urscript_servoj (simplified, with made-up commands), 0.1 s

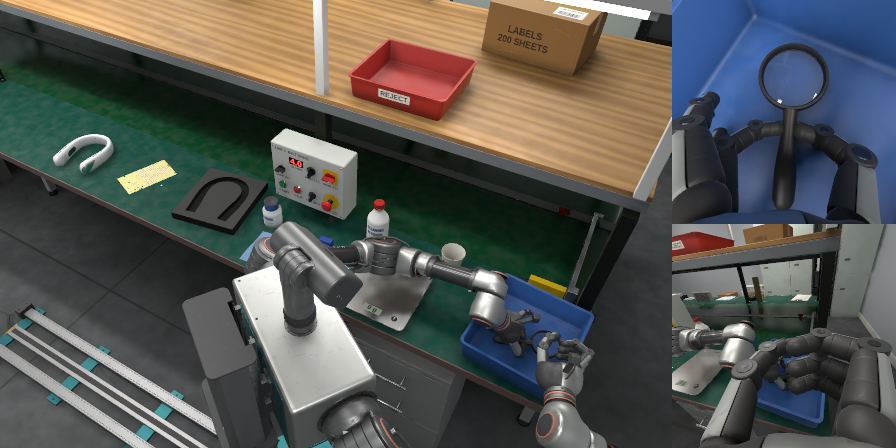R joints 26 51 -7 116 -86 43 -114, 571 -218 318, 65 75 -7, 75 -66 -1, 0, tips 0 0 145, 23 11 108, 0 11 108, -23 11 108. L joints 64 7 -66 75 -149 72 -65, 699 -63 21, 62 -17 -76, -51 -83 -23, 9, tips 0 20 130, 23 -78 145, 0 -7 132, -23 -77 145. Torso joints 567. Base. Camera -161 -621 1339, 31 65 -70, 90 -43 -1
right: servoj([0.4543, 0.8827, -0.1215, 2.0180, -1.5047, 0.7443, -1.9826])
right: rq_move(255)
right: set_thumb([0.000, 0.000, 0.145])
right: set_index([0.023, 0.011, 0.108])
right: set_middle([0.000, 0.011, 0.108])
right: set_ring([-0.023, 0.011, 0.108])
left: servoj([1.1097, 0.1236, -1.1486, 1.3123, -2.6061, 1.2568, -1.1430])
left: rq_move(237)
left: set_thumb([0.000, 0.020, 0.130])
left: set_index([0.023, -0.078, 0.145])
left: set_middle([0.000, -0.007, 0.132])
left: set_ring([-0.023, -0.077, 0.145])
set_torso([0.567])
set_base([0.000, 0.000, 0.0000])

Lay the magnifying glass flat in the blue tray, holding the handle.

right: servoj([0.4557, 0.8822, -0.1224, 2.0162, -1.5042, 0.7450, -1.9834])
left: servoj([1.1050, 0.1223, -1.1528, 1.3026, -2.6062, 1.2471, -1.1448])
left: rq_move(255)
left: set_thumb([0.000, -0.002, 0.114])
left: set_index([0.023, -0.079, 0.145])
left: set_middle([0.000, 0.022, 0.106])
set_base([0.000, 0.000, 0.0001])
